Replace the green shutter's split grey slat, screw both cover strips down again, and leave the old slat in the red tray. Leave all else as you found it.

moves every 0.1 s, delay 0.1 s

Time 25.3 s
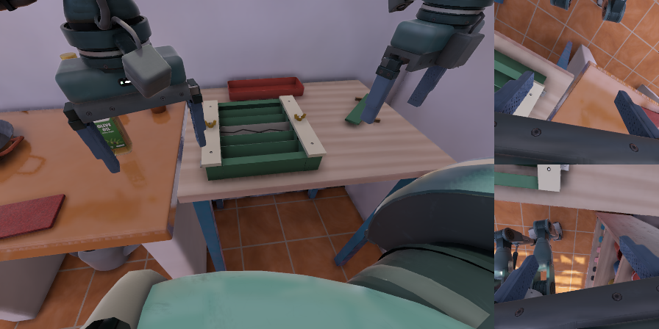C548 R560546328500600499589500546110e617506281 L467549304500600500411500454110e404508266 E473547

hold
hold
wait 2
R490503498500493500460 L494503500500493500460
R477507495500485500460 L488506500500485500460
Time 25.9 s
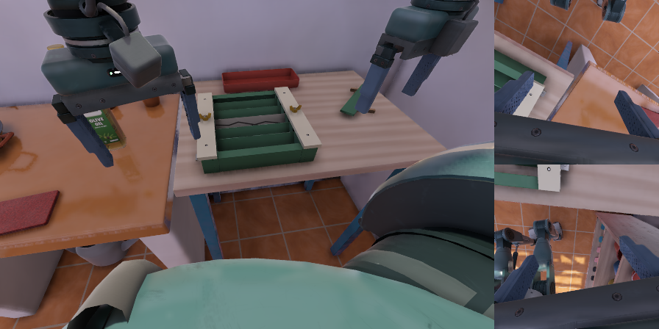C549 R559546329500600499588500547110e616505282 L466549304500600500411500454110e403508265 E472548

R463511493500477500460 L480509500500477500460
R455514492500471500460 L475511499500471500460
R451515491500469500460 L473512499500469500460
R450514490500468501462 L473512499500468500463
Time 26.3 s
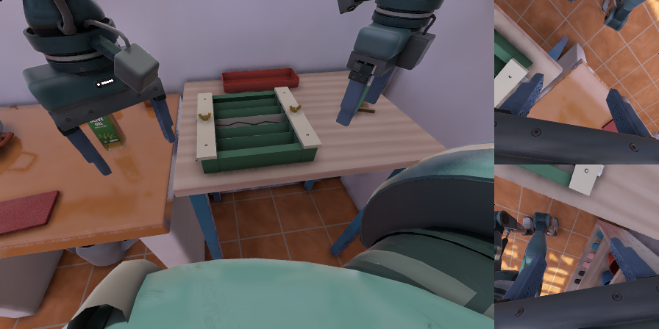C549 R545550326500600499569500573082e611501291 L458552303500600500431500428081e397509261 E472548

R449514490500468501500 L473513499500468500500
R449515489500468501500 L474513500500468500500e484502483
R449515490501468501500 L473512500500468500500e486501483
R450515490500467501500e454487528 L473512499500468500500e486503483
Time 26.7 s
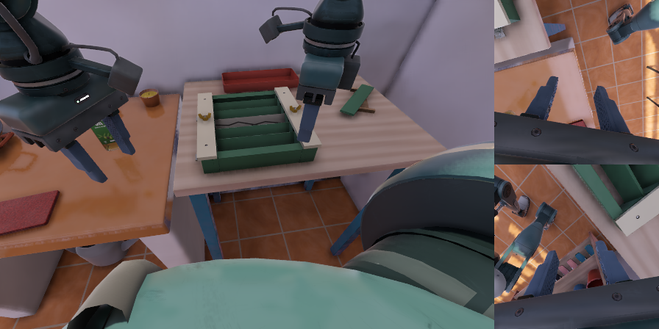C549 R523556322501600499527500596046e594488301 L446558303500600500473500404045e390510254 E472548

R450515490500468500500e455500535 L473512499500468500500e487504484
R451515491500469501500e456511537 L475512500500469500500
R459512492500474501500e464514531 L479509500500475500500
R471508494500481501500e474513521 L485506500500482500500
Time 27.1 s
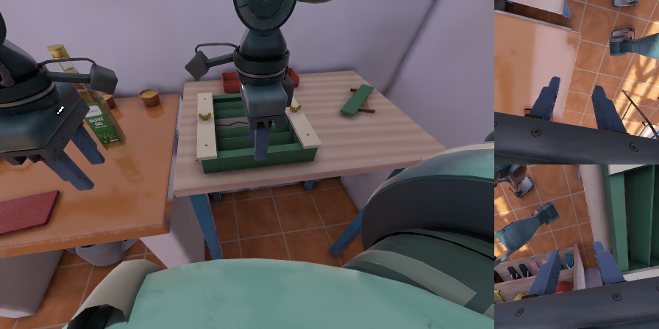C549 R500564317501600500475501597044e570488318 L434564302500600500526500403044e384512246 E472548

R485504497500490501500e487508511 L493503500500491500500
L498501500500497500500
R500500500 L500500500
R500500500
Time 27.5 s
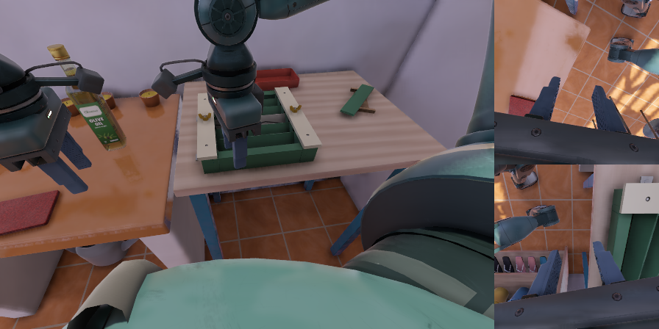C549 R494565316500600500463500593044e566491321 L431565302500600500538500407044e383513245 E472548

hold
B502498500
B505493499
B508488499
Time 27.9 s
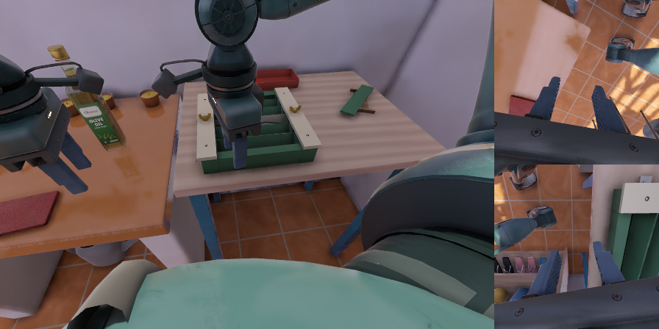C549 R494565316500600500463500593044e566491321 L431565302500600500537500407044e383513244 E472548

B511483498
B514479498
B517475498
B519472497
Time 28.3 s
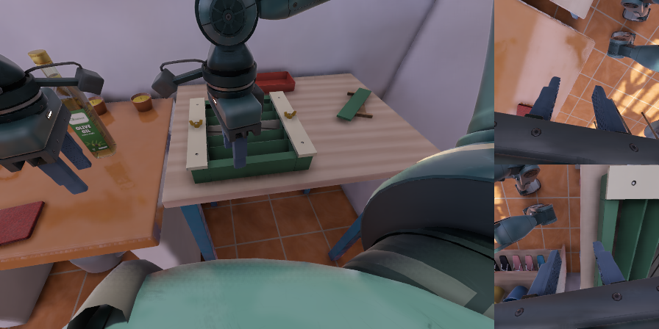C549 R494565316500600500463500593044e567490321 L431565302500600500537500407044e383513245 E472548

B521469497
B523467497
B524464497
B525463496
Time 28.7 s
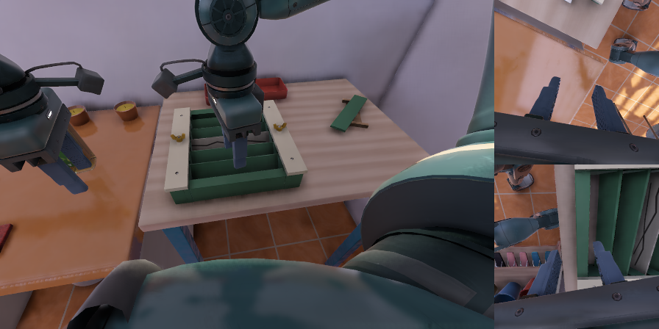C549 R494565316500600500463500593044e565490319 L431565302500600500537500407044e382513242 E472548

B525463496
B525463496
B524464497
B523466497
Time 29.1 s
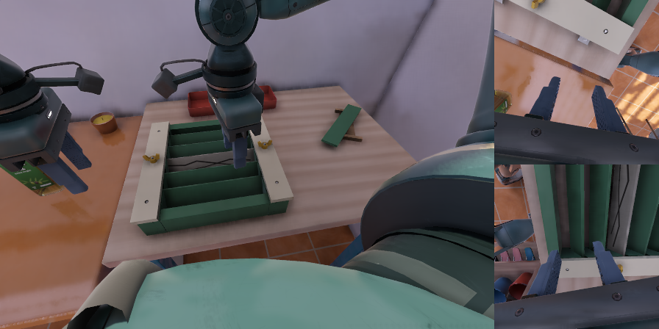C549 R494565316500600500463500593044e566490321 L431565302500600500537500407044e383513245 E472548

B522469497
B520471497
B517474498
B515478498
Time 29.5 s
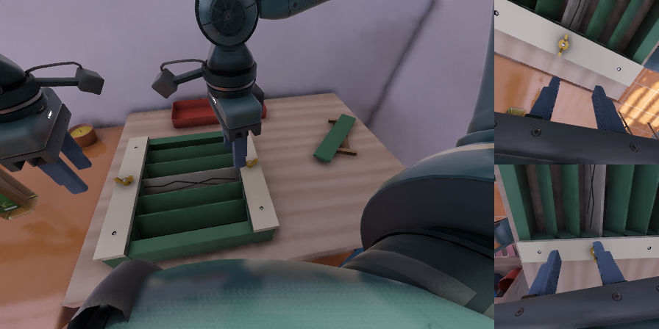C549 R494565316500600500463500593044e566490319 L431565302500600500537500407044e382513243 E472548

B512482498
B509487498
B506491499
hold
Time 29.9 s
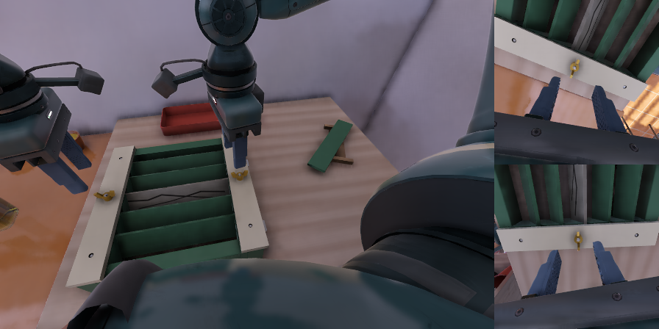C549 R494565316500600500463500593044e566490321 L431565302500600500537500407044e383513245 E472548

hold
hold
hold
hold
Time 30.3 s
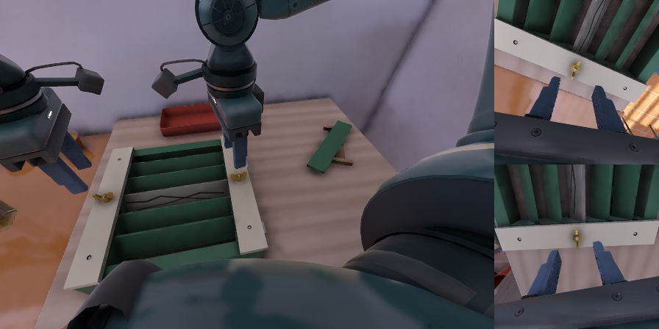C549 R494565316500600500463500593044e567491321 L431565302500600500537500407044e383513245 E472548

R501510500500500500494 L501510501500500500494
R502519501 L501520501
R503526502 L501526502500501500500
R503528501 L501527502
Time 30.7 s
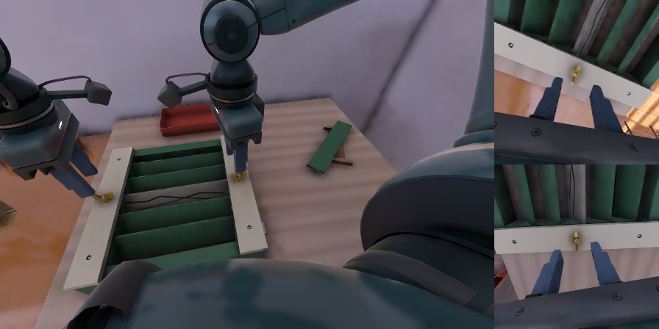C549 R495571316500600500463500593038e566492322 L431571303500600500537500407038e383515245 E472548

R503524500 L501524501
R501518500 L500518501
R501513500 L500513500
R500510500 L500510500
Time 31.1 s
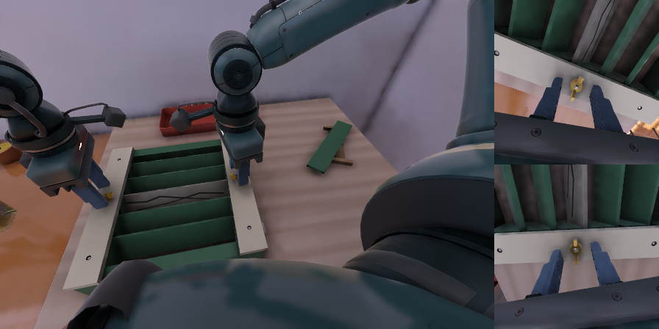C549 R496580316500600500463500593038e564495325 L431580303500600500537500407038e382519247 E472548

R500506500 L500506500
hold
hold
R500499500500501500462 L500499500500500500462
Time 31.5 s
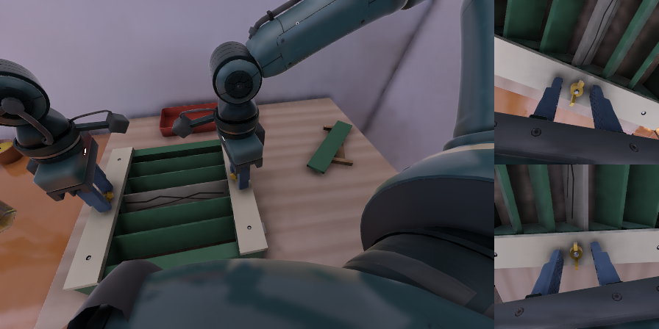C549 R496583316500600500463500593038e563495325 L431583303500600500537500407038e382521247 E472548

hold
R500500500500500500500
hold
L500500500
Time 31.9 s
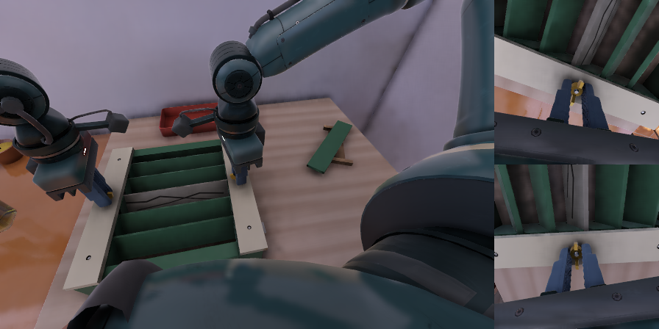C549 R496582316500600500463500593015e563495325 L431582303500600500537500407015e382521247 E472548

hold
R500500501500497500500 L500500500500497500500
R500500501500481500500 L500500500500481500500
R500500501500463500500 L500500500500463500500e501494499
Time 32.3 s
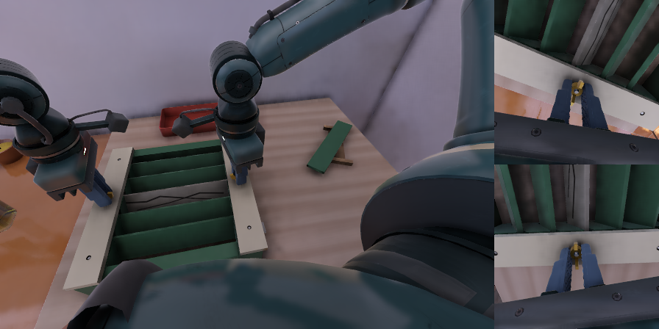C549 R496582316500600500458500591014e563495325 L431582303500600500541500409014e382521247 E472548

R500500501500455500500 L500500500500455500500
R500500500501454500500 L500500500500454500500
R500500500501453500500e503511506 L500500500500454500500
R500500500500457500533 L500500499500457500533
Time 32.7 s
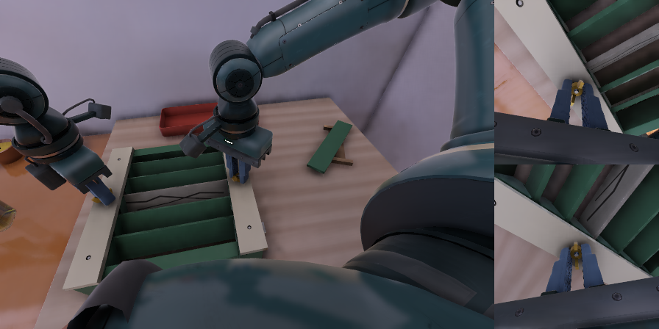C549 R496582316500600500411500546014e564499327 L431582303500600500589500454014e382519247 E472548

R500500500500473500500 L500500499500473500500
R500500500500491500500 L501500499500491500500
L500500500500498500500
L500500501
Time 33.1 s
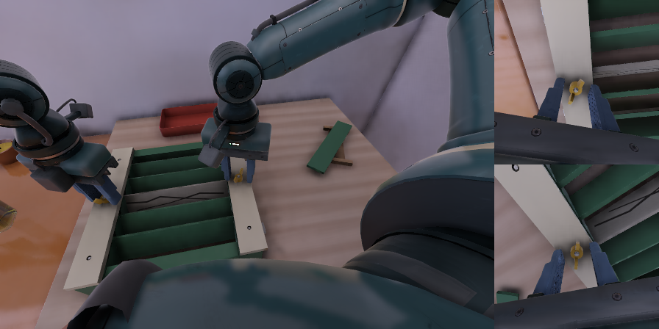C549 R496583316500600500401500515039e565502328 L431583303500600500599500485038e383518247 E472548

hold
R501500498 L499500502
R507499489 L493499510
R513499481 L487499519
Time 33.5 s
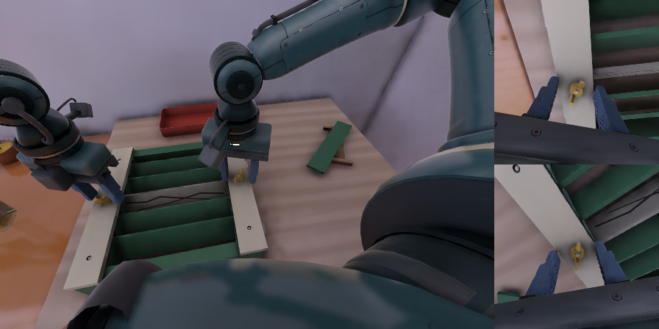C549 R496583315500600500401500515047e565502328 L431583304500600500599500485047e383518247 E472548

R516500483 L485499518
R517500490 L484500511
R518500500 L482500500
R518500509 L482500490
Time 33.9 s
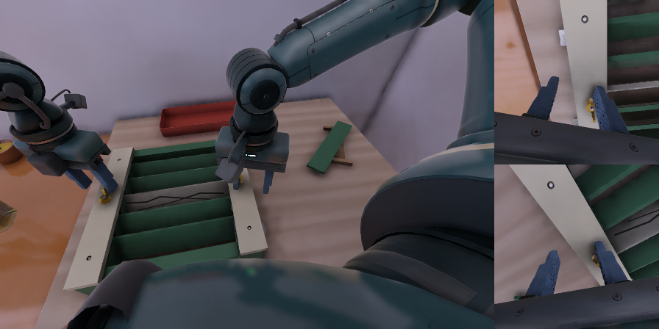C549 R503582309500600500401500515048e571501326 L424582310500600500599500485048e383519248 E472548

R512500518 L488499482
R505500523e511509499 L495499478e491496481
R497499522e501506502 L502500478
R490499517 L510500481
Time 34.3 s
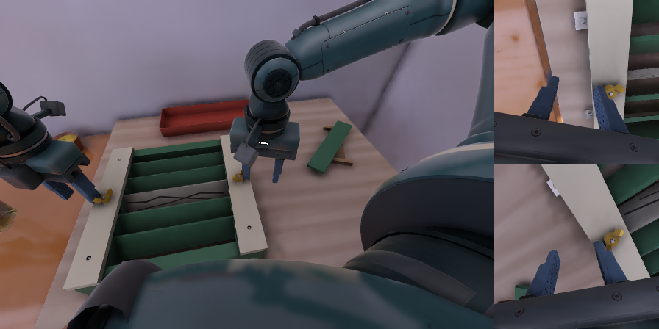C549 R507582317500600499401500515047e578504325 L420582302500600500599500485047e379518241 E472548

R485500509 L515500491
R482500501 L518500500
R483500491 L518501510
R487500482 L513500518
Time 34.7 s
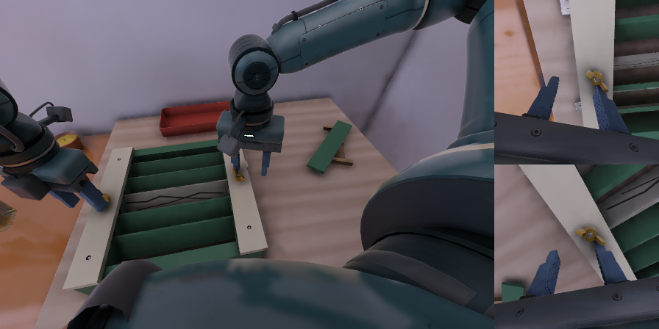C549 R501582320500600500401500515047e573503327 L426582300500600500599500485047e379517240 E472548

R495500478 L505500522
R503500477 L498500523
R510500482 L491500517
R515500490 L485499510
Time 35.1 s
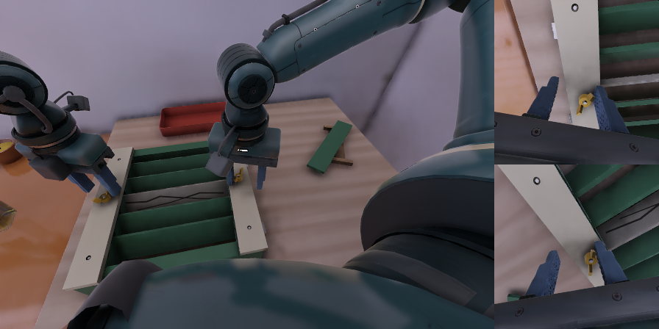C549 R500582311500600500401500515048e568500327 L427582309500600500599500485048e383518248 E472548

R518500501 L482499500
R518500510e523510496 L483500491
R512500517e519511498 L488500482
R505500522e511508499 L495500477
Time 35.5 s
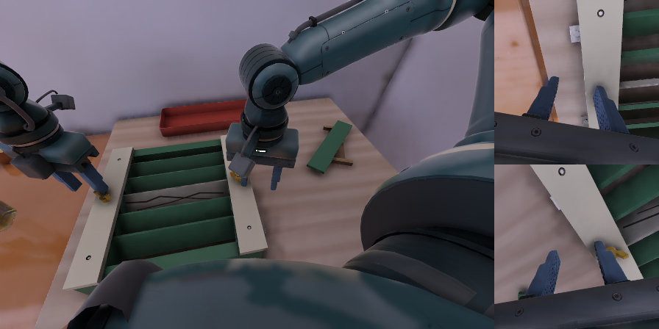C549 R507582313500600499401500515048e577504325 L420582306500600500599500485048e380519243 E472548

R497500523e500504502 L502500478
R490499518 L509500482
R485499509 L515500491
R482500500 L518500499
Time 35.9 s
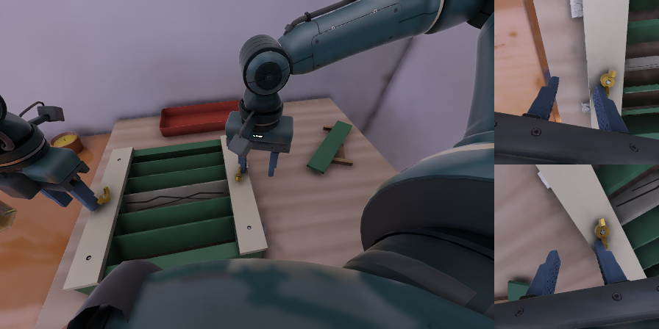C549 R505582320500600499401500515047e577505326 L422582299500600501599500485047e378519239 E472548

R484500491 L517500509
R487500484 L514500516e511495518
R493500488 L508500512
hold
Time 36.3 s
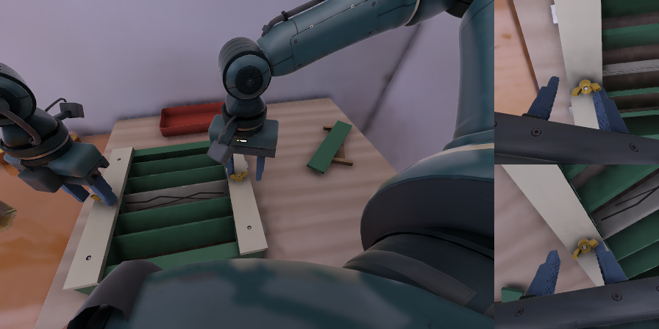C549 R498582316500600500401500515047e568501327 L429582303500600500599500485047e382517245 E472548

L500500501
R500500499
R501500497 L499500502
R502500489 L497500510
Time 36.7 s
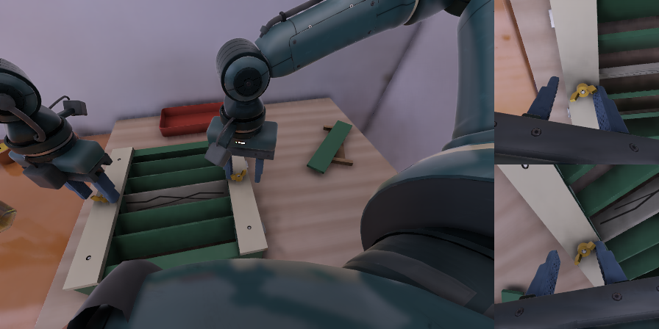C549 R498582316500600500401500515048e568501327 L429582304500600500599500485048e382517246 E472548

R504500482 L495500518
R509500483 L490500517
R515500490 L485499511
R518500500 L483499500
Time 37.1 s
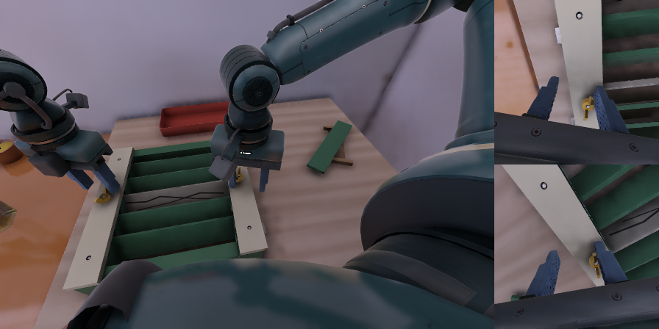C549 R501582310500600500401500515048e569500327 L426582310500600500599500485048e384518248 E472548

R517500509500501500500 L483500491500501500500
R512500515500507500500 L488500485500508500500
R506499518500514499500e510506499 L494500483500515500500
R499499517500517499500 L500500484500517501500
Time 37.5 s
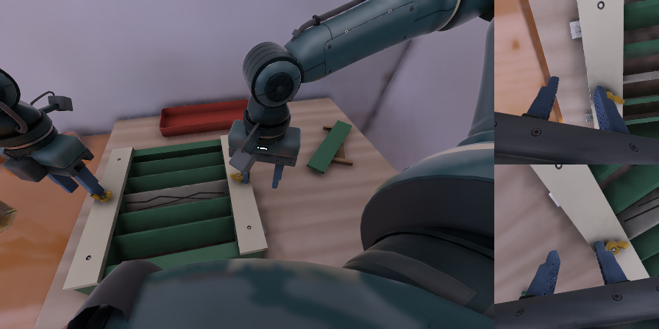C549 R507582314500600500402500522047e577502325 L420581306500600500597500477048e380519243 E472548

R493500513500518500500 L506500487500517501500
R487500507501518500500 L512500493500518500500
R483500501501518500500 L516500499499518499500
R481500493500518500500 L520500506499518500500
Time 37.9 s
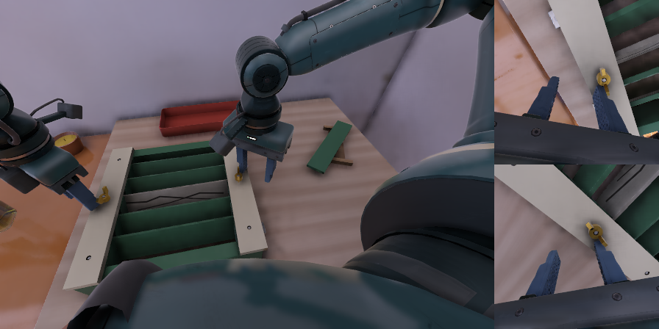C549 R502582318500600500414500550047e572501326 L424581302500600500586500450047e379519242 E472548

R482500486500517501500 L520500513500518500500
R484500482500517501500 L518500519500517500500
R487500478500517500500 L513500522500517499500
R494500479499517500500e486492498 L506500521500517500500e511499516
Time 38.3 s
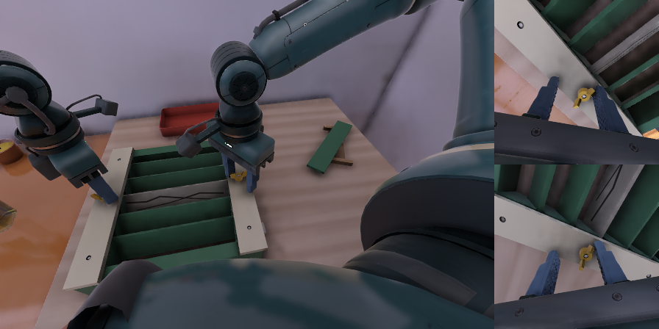C549 R496582312500600500428500569047e565497326 L431581308500600500572500431048e383519249 E472548

R500500482499518501500e495495497 L499500518501517500500
R508500487500518500500e503495496 L493499513501518500500
R513500492500517500500 L488500507500518500500
R515499499500517500500 L484500500500517500500
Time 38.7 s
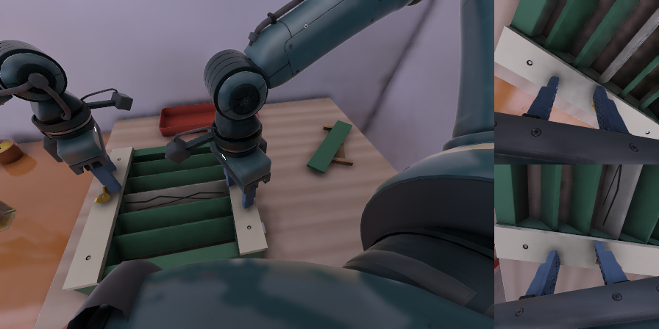C549 R497581305500600500448500586048e561494325 L430581314500600500551500414048e387520253 E472548

R515500506499518500500 L484499495500517500500
R513500511500518500500 L487499490501518500500
R508500513500517500500 L493500487500518500500
R499499514500518500500 L502500486500517500500
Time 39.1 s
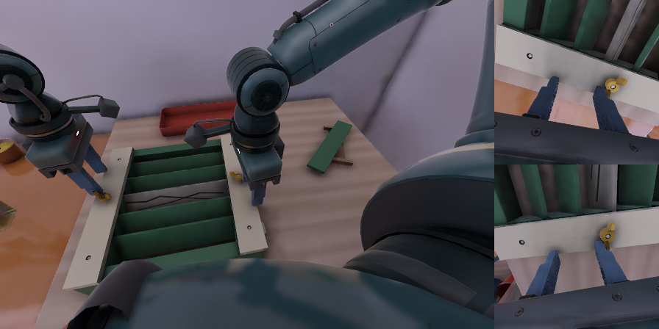C549 R503581308499600500476500597047e569494322 L424581311500600500523500403047e382521248 E472548

R490500514500518500500e492504505 L509500487500517500500
R483500511500517500500e485507509 L516501488500518500500
R477500507500517500500e478503508 L522501492499518500500
R473499501500517500500e472498505 L527500498499517500500
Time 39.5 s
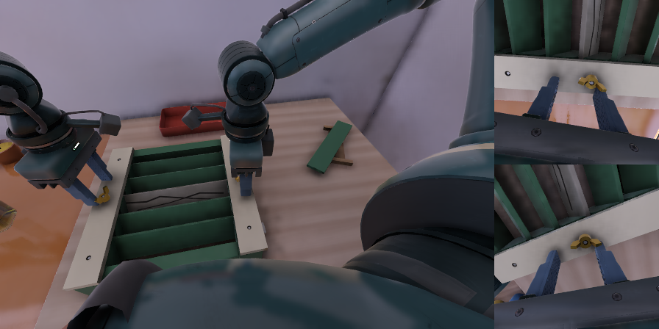C549 R498581313500600500499500600047e566495324 L428581307500600500500500400047e382522247 E472548

R475499498500516500500e477507509 L526500502500516500500
R496501504500510500500e501513508 L505500496500510500500
R516502512e523512503 L485501489
R516501509 L484500490
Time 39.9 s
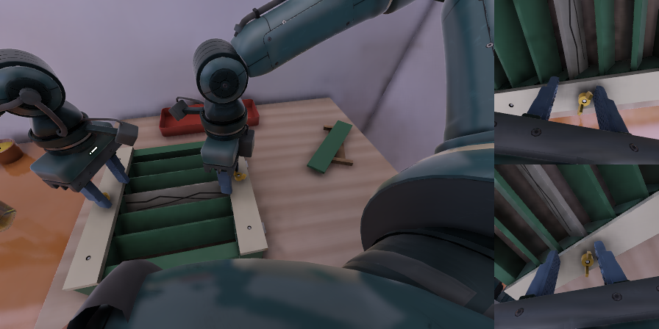C549 R493581314500600500518500598047e559498327 L434581305500600500481500402047e384521251 E472548

hold
L499500500500500500500
R500500500500500500460 L500500501500500500460
R500500500500500500460 L500500500500500500460
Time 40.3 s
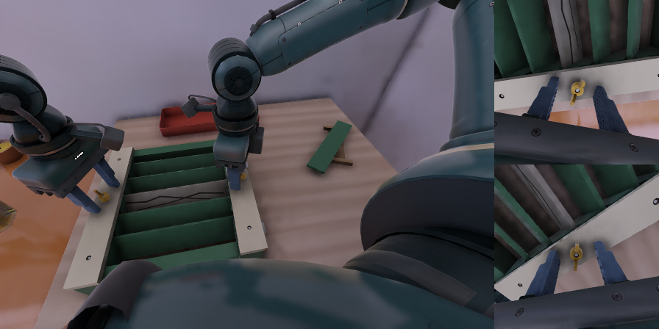C549 R495582316500600500518500598047e565499327 L431581303500600500481500402047e382522247 E472548

R500500500500500500460 L500500500500500500460
R500500500500500500462 L500500500500500500467
hold
L500500501
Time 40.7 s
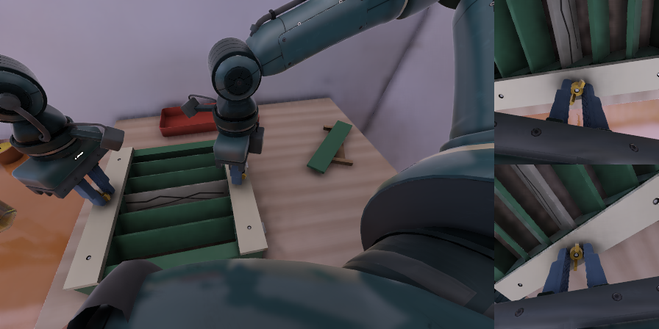C549 R496582316500600500518500598016e565499327 L431581303500600500481500402015e382522247 E472548

hold
hold
R500500500500497500500 L500500501501497500500
R500499501500482500500 L500500501501481500500
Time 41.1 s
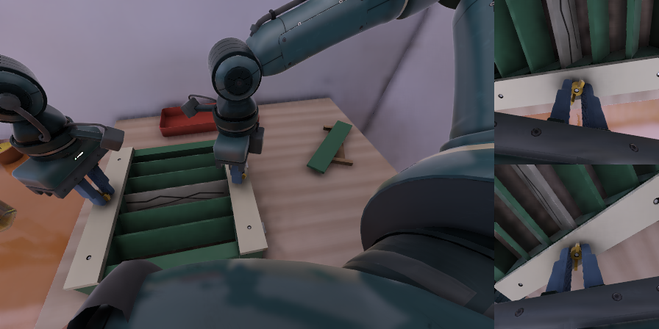C549 R495582316500600500516500599014e565499327 L431581303500600500483500401014e382522247 E472548

R500498501501465500500 L500499501500464500500e501493499
R500498501501457500500 L500498501500457500500
R500497501500455500500 L500498501500456500500
R500497501501456500500e503508503 L500497501500456500500
